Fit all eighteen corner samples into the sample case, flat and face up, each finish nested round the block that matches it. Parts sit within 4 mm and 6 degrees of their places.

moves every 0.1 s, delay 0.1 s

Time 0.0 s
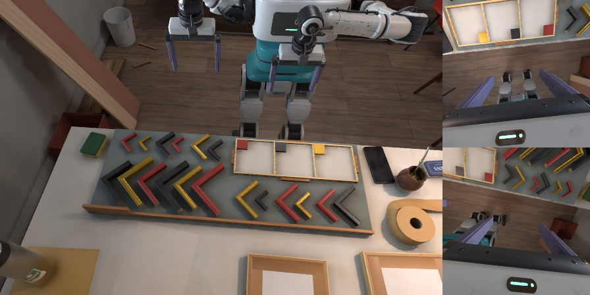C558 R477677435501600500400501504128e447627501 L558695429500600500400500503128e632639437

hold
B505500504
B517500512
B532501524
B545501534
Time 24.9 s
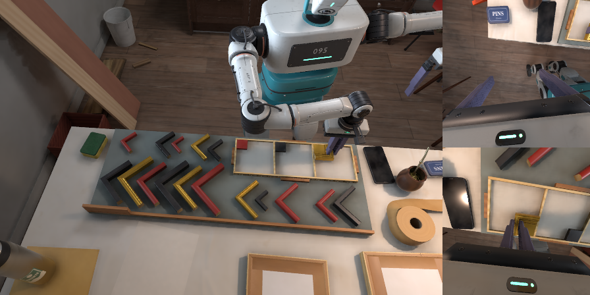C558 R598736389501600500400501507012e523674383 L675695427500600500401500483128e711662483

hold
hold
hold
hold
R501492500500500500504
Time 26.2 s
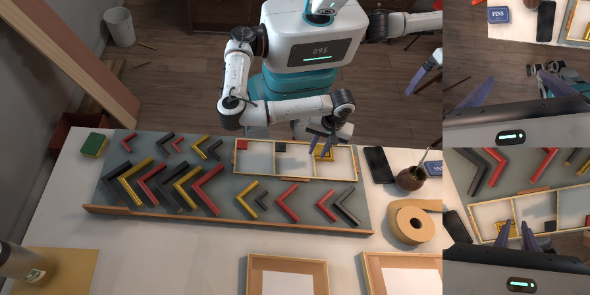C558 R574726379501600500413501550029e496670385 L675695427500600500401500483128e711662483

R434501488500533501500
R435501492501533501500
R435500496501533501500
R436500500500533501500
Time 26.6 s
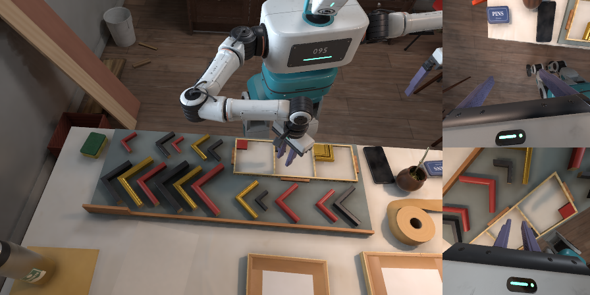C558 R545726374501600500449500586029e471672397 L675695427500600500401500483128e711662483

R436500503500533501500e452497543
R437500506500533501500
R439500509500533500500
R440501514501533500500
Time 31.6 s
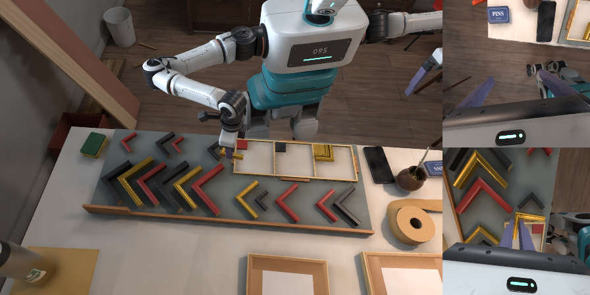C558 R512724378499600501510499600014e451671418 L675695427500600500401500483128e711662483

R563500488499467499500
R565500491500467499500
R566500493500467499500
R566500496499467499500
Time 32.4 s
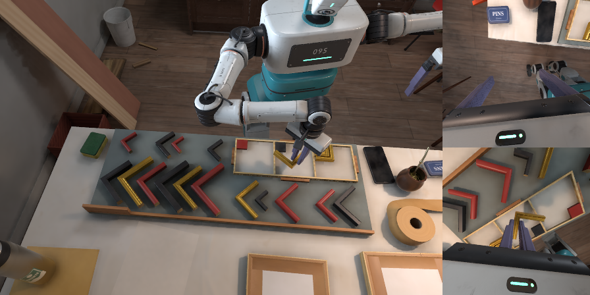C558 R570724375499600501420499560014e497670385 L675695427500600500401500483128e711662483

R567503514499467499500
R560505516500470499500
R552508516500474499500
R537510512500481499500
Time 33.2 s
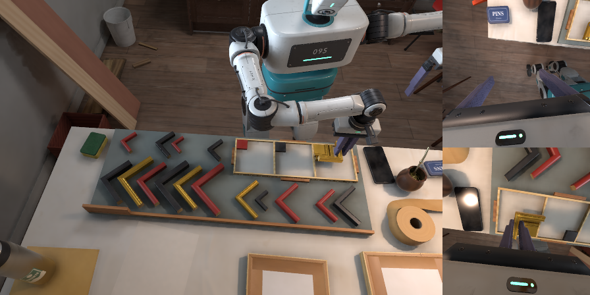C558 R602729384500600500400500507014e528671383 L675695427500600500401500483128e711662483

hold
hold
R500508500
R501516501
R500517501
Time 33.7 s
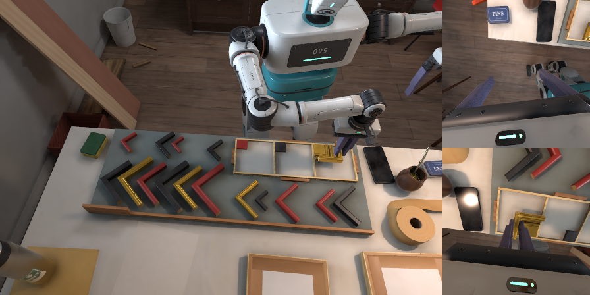C558 R603731384500600500400500508014e528673383 L675695427500600500401500483128e711662483

R499512501
R497506503
R496502504
hold
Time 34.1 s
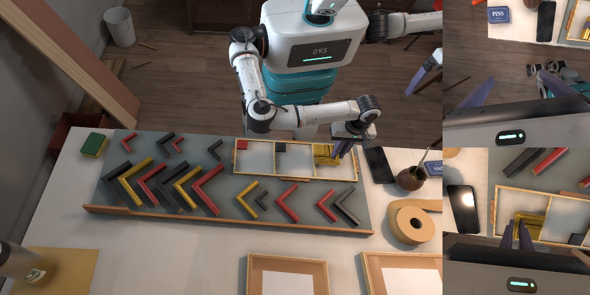C558 R602735385500600500400500508014e527675383 L675695427500600500401500483128e711662483

hold
hold
R500501501501500500513
hold
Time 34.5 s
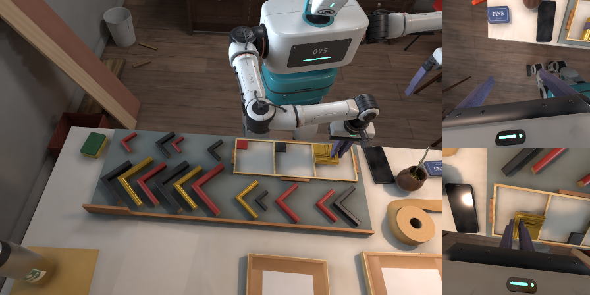C558 R602735386500600500400500508014e527675383 L675695427500600500401500483128e711662483

hold
hold
hold
R500500500
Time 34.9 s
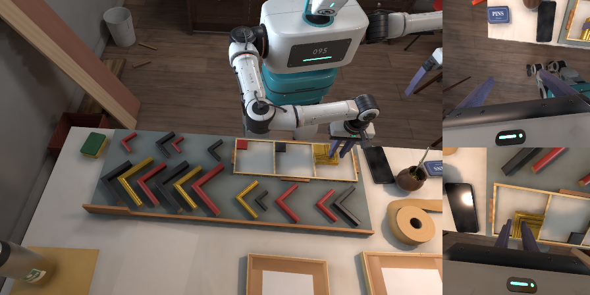C558 R602735386500600500400500508027e527675383 L675695427500600500401500483128e711662483

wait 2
R500492500500500500503
R499484499
R493480496500506500500
R484481491500513500500
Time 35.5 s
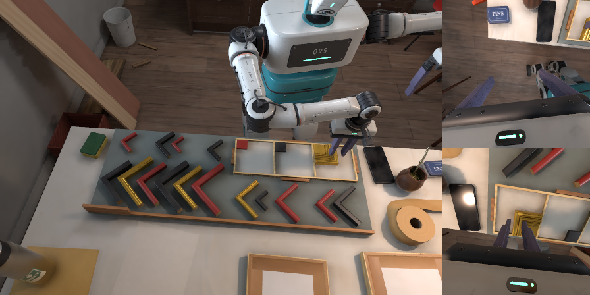C558 R600730385500600500401500511030e526672383 L675695427500600500401500483128e711662483

R471486484500522500500
R460493478500531500500
R452497473500538500500
R449499472500542501500
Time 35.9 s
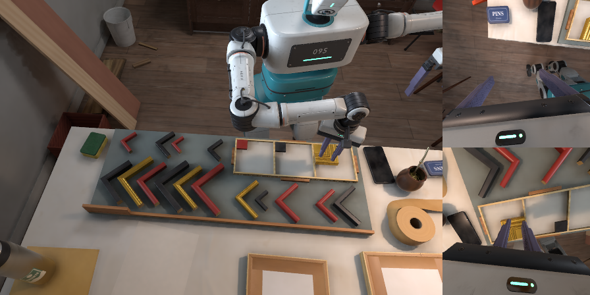C558 R584726376501600500415501553030e510670383 L675695427500600500401500483128e711662483

R447500471500543501500
R447500471500542500500
R447500471500542500500
R448500471500543501500
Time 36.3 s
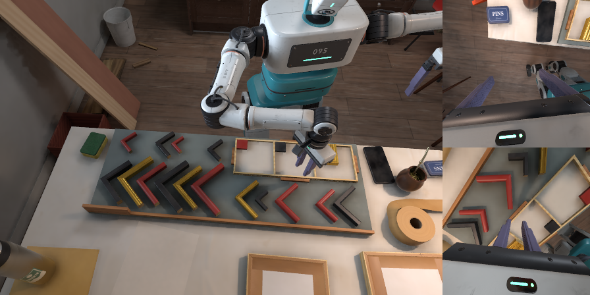C558 R561726363500600500465500594030e490671387 L675695427500600500401500483128e711662483

R448501471500543501500e468498513
R447501471500542500500e469497515
R446501471500542500500
R448502471500542501500
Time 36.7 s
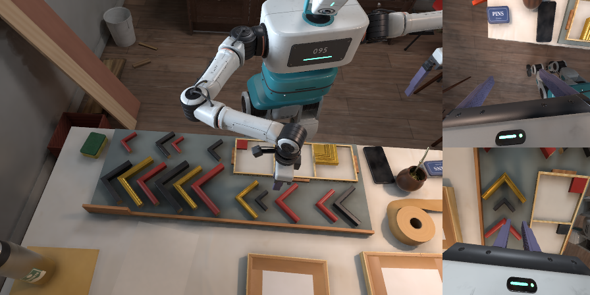C558 R537726350501600501530499595030e477671393 L675696427500600500401500483128e711662483

R453505473500538501500
R459509477500533501500
R470510484499524501500
R482509490499514501500
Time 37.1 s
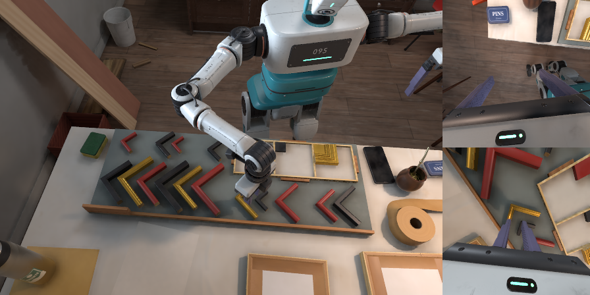C558 R520729340500600501572499569030e471672396 L675695427500600500401500483128e711662483

R491505495499506500500
R498501498499502500500
hold
hold
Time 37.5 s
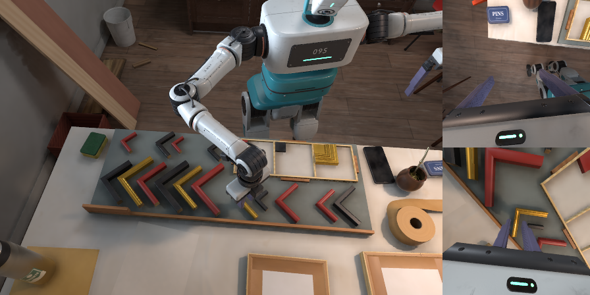C558 R517730339500600500576500565030e471672397 L675695427500600500401500483128e711662483

hold
hold
R500511500
R500520500
R500518501
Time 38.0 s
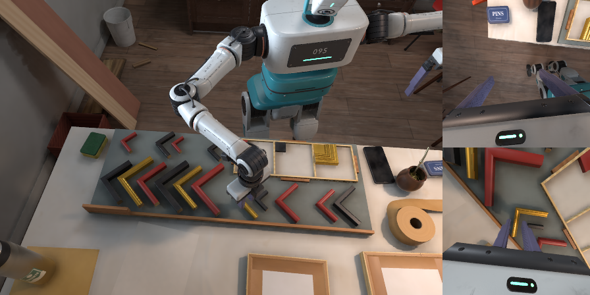C558 R518734339500600500576500565030e471674397 L675695427500600500401500483128e711662483

R500510500
hold
R500501500
hold
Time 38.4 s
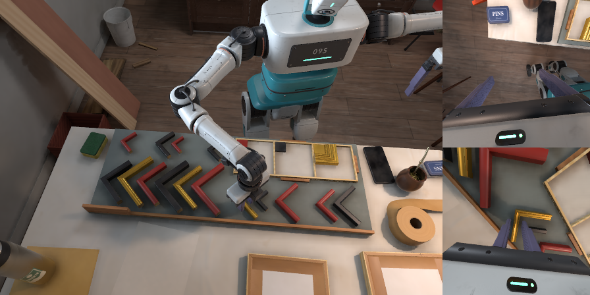C558 R518738339500600500576500565030e470675397 L675695427500600500401500483128e711662483

hold
R500500500501500500481
hold
hold
hold
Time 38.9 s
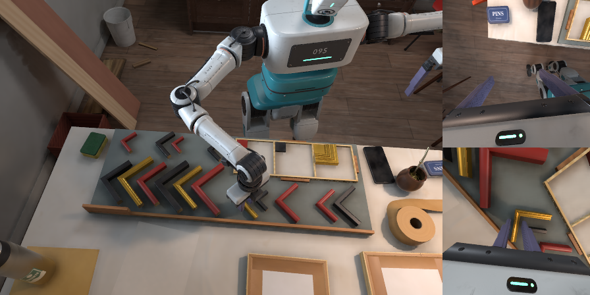C558 R518738339500600501576500565029e471675397 L675695427500600500401500483128e711662483

hold
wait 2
R500500500499500500495
hold
hold
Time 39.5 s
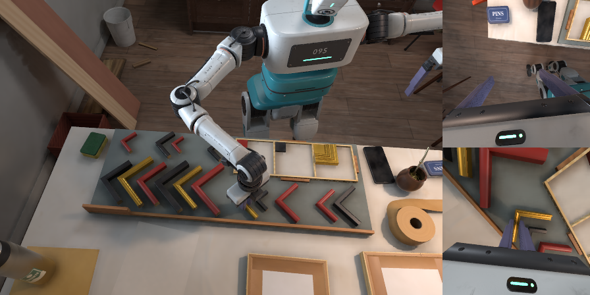C558 R518738339500600500576500565015e470675397 L675695427500600500401500483128e711662483

hold
R500488500
R501476500500499500500
R508470504500494500500
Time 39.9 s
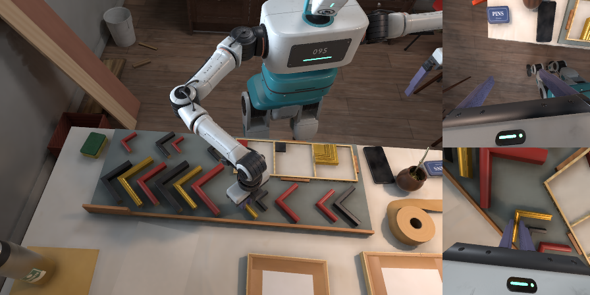C558 R518734339500600500576500565015e471673397 L675695426500600500401500483128e711662483

R517472508501487500500
R530480514501477500500
R542488520500468500500
R550495524500462500500
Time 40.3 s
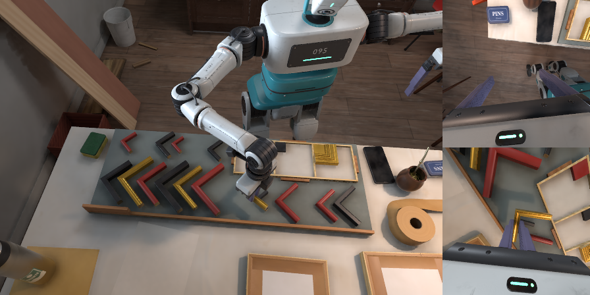C558 R528724343500600500556500583015e475670394 L675695427500600500401500483128e711662483

R554499526500459500500e525496486
R556500527501458500500
R556500527501458499500
R556500527501458499500
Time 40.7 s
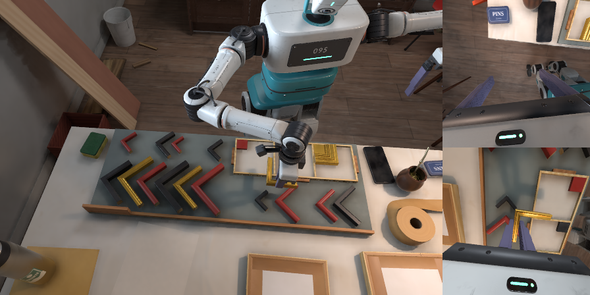C558 R551723355499600500496500600015e488669388 L675695427500600500401500483128e711662483

R556500527500458499500
R556500527500458499500
R556500527500457500500
R556501526500457500500
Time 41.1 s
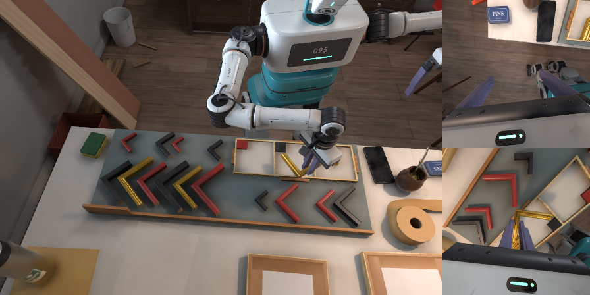C558 R576723367500600500436500577015e507669383 L675695427500600500401500483128e711662483

R555502526500459499500
R550505524500462499500
R543508521500467499500
R531509515500476499500
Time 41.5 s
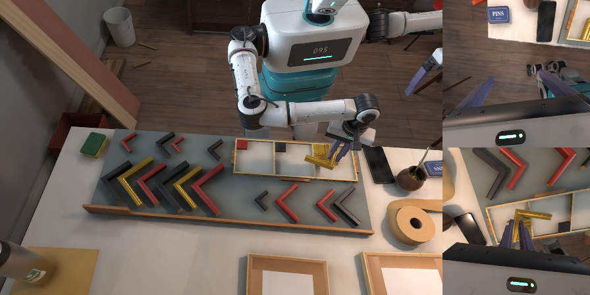C558 R599725378499600500404499527015e527669383 L675695427500600500401500483128e711662483

R519509509500485499500
R509506504500493499500
R503502501500498500500
hold
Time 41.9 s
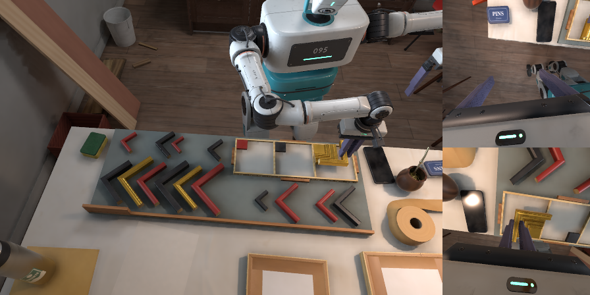C558 R606728382500600500400500507015e532670384 L675695427500600500401500483128e711662483

hold
hold
R499508500
R499515500
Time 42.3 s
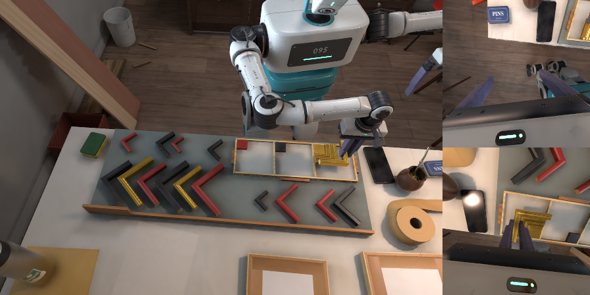C558 R606728382500600500400500507015e532671384 L675695427500600500401500483128e711662483

R499517501
R499513501
R498507503
R497502504
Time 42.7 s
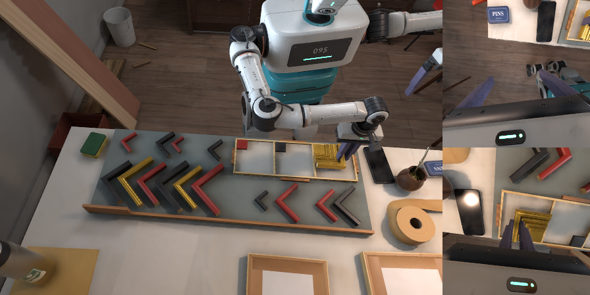C558 R606734382500600500400500507015e531674384 L675695427500600500401500483128e711662483

R498500503
R499500502
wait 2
R499500502500500500513
hold
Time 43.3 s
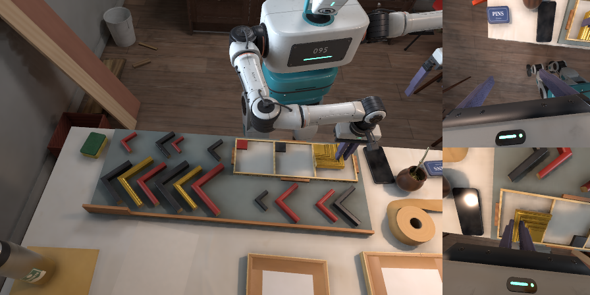C558 R605735383500600500400500507015e530674384 L675695427500600500401500483128e711662483

hold
R499500502501500501500
hold
hold
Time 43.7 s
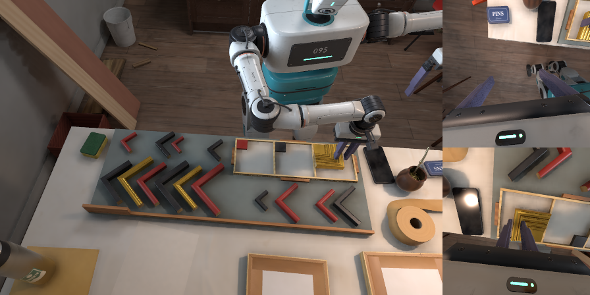C558 R605735384500600500400500507028e530674384 L675695427500600500401500483128e711662483

hold
hold
R500493500500500500504
R499485499
R492481498500504500500
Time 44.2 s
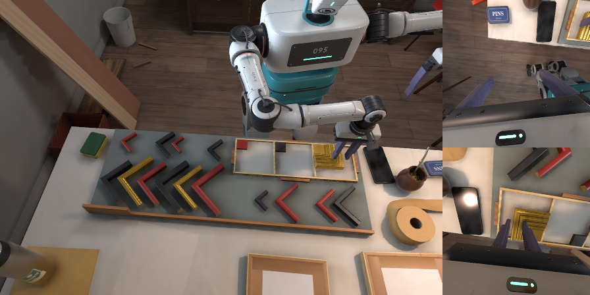C558 R605732383500600500400500507032e530672384 L675695427500600500401500483128e711662483

R481482496500509500500
R466487491500516500500
R454493488501523500500
R444498486501527500500
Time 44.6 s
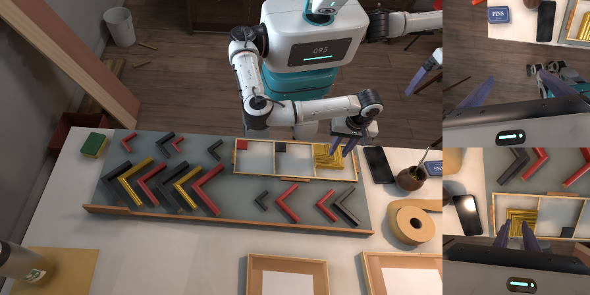C558 R594726381500600500403500526032e517670382 L675695427500600500401500483128e711662483

R439500486500529500500
R438500486500530500500
R438500485501530501500
R438501485501530501500
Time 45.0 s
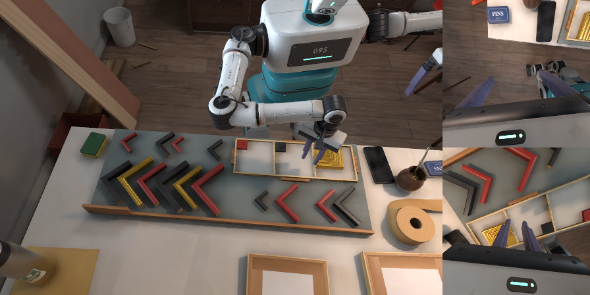C558 R568725374501600500424501565032e491671387 L675695427500600500401500483128e711662483

R438501485501530501500
R438500485500530501500
R438500485500529501500
R438500485500529500500
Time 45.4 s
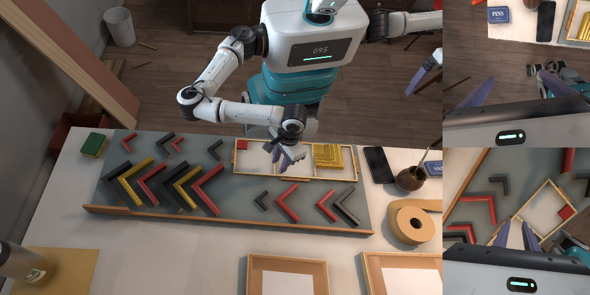C558 R540726367500600500461500592032e469672398 L675695427500600500401500483128e711662483

R438500485500530500500
R438500485500530501500
R439500484501530501500
R439500485501530501500
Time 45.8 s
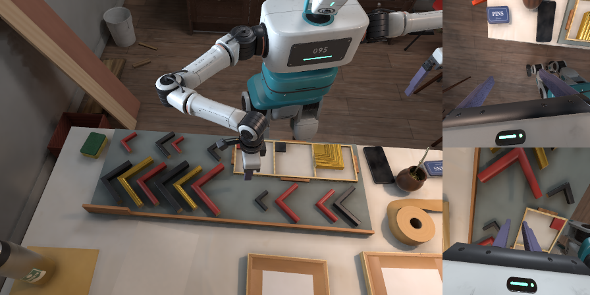C558 R513726360501600500506500600032e456672411 L675695427500600500401500483128e711662483

R438501485500530501500
R438502485499529501500
R439502485499529501500
R444505486500527500500
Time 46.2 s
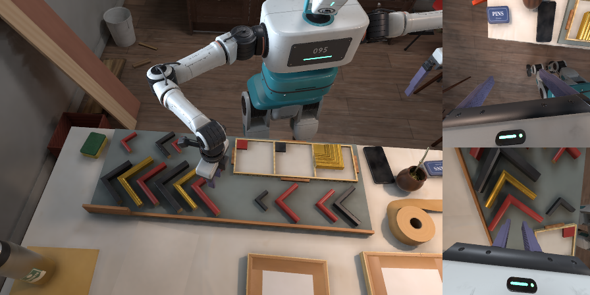C558 R485726354501600501550499587032e450672419 L675695427500600500401500483128e711662483

R451508488500523501500
R465510491499517501500
R479509494499510501500
R490505497499504501500
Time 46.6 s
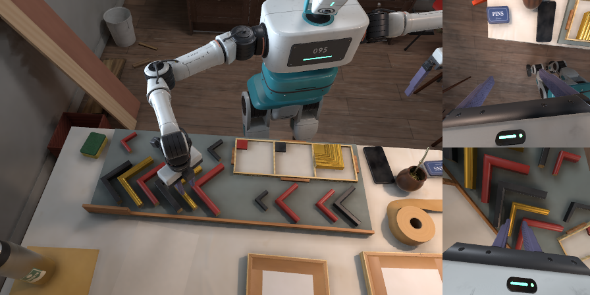C558 R467730349501600500574499567032e448673421 L675695427500600500401500483128e711662483

R498502499500501501500
Re499497499
hold
hold
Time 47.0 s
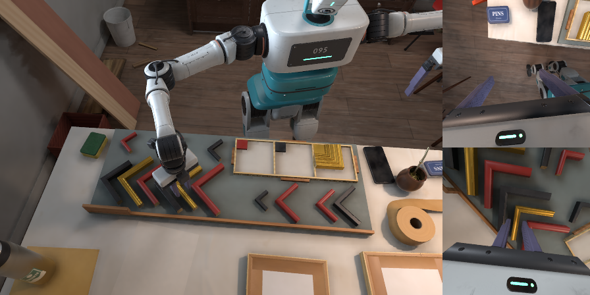C558 R465731349500600500576500565032e448673421 L675696427500600500401500483128e711662483

hold
hold
R501510499
R501518499
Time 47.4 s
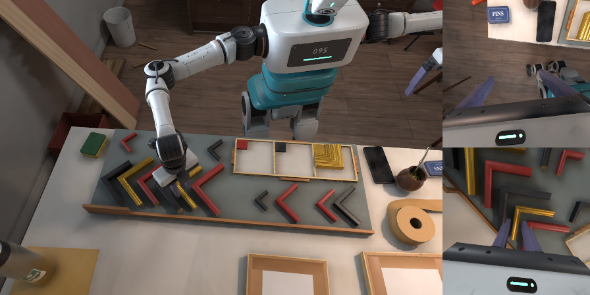C558 R465732348500600500576500565032e448673421 L675695427500600500401500483128e711662483

R500516500
R500509500
R500504500
hold
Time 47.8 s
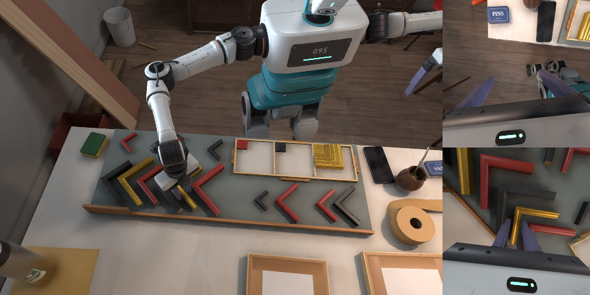C558 R466737348500600500576500565032e448674421 L675695427500600500401500483128e711662483

hold
hold
R500500500499500500481
hold
R500499500
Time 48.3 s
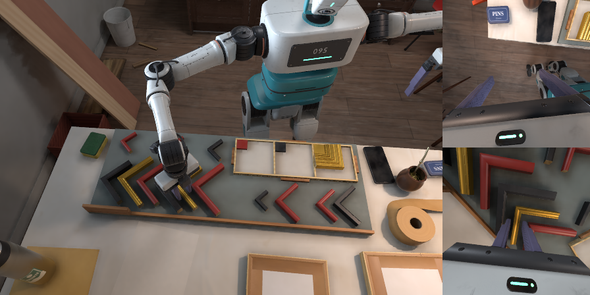C558 R465737348500600499576500565032e448674422 L675695427500600500401500483128e711662483

hold
hold
hold
hold
R500500500501500500495
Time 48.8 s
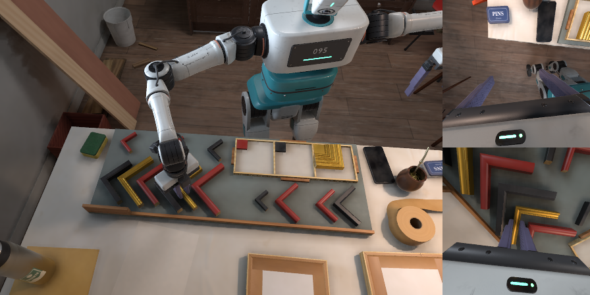C558 R466737348500600499576500565017e448674422 L675695427500600500401500483128e711662483

hold
hold
R500489501
R502477501
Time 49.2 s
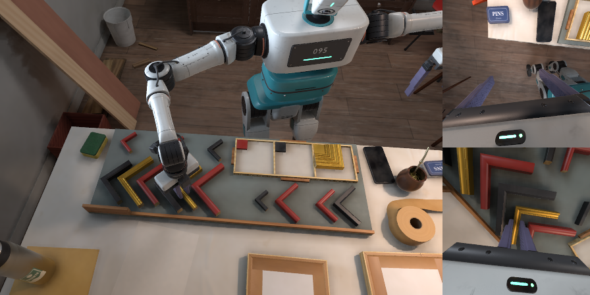C558 R465735348500600500576500565017e448674421 L675695427500600500401500483128e711662483

R509471502500496500500
R520472504500491500500
R534479507500484500500
R548488509500478500500
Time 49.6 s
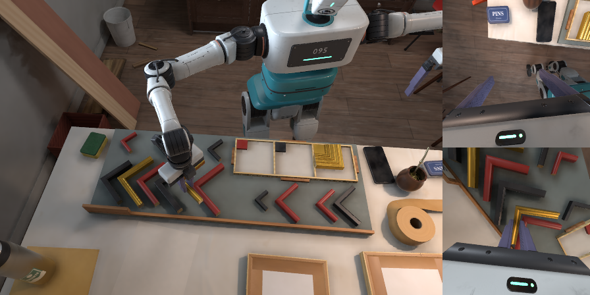C558 R474724350500600499566500575017e449671420 L675695427500600500401500483128e711662483

R558495511500473500500
R563499513501471500500e511497483 Le500500501
R564501514501470499500
R564500513501470499500
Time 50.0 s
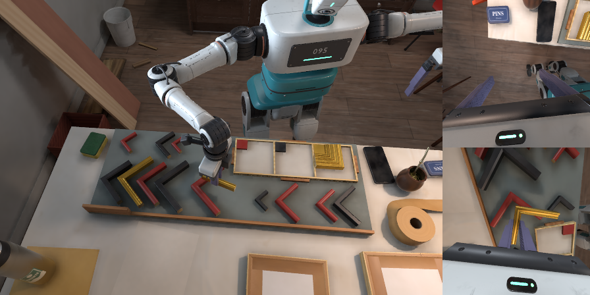C558 R501723356499600499528501596017e454671413 L675695427500600500401500483128e711662483

R565500513501470499500
R565500513500470499500
R564500513500470500500
R564500513500470500500e538496470
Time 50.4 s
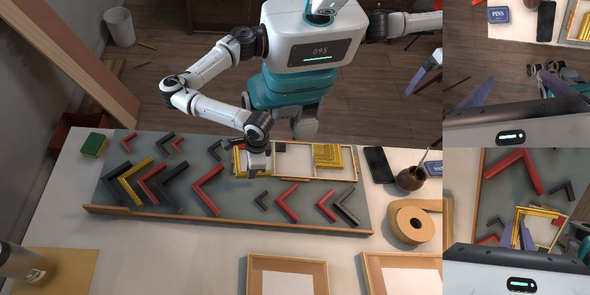C558 R529723362499600500482500598017e467671400 L675695427500600500401500483128e711662483

R565500513500471499500
R565499513500471499500
R564499513500470499500
R564500513500470499500
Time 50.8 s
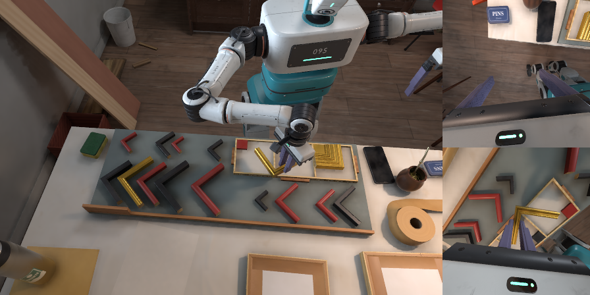C558 R558722368500600500440500580017e487670388 L675695427500600500401500483128e711662483

R564500513500470499500
R565500513500470500500
R565500513500470500500
R563502513499471499500
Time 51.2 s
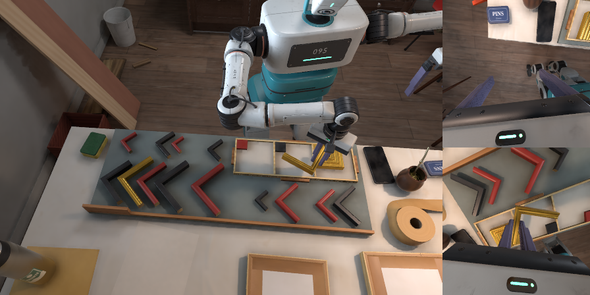C558 R587723374499600501411499545017e514669383 L675695427500600500401500483128e711662483

R558505512499473499500
R550508510500477499500
R536509506500484499500
R522509503499490499500
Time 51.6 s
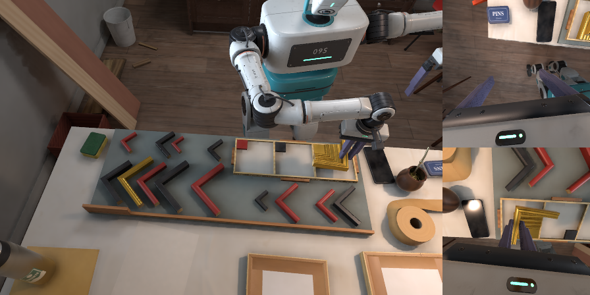C558 R608725379499600500401499512017e534669385 L675695427500600500401500483128e711662483

R509506501499495499500
R502502500
hold
R500500500
